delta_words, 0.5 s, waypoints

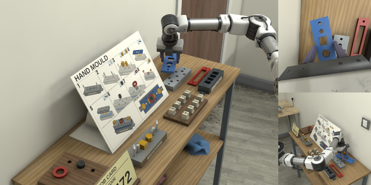R 136 822 1525, 7 92 38, 98 0 -20, 58. Camera 894, 0 55 84, 100 1 0

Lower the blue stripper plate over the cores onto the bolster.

R right 42 up 34 near 116 ccw 35 close 10
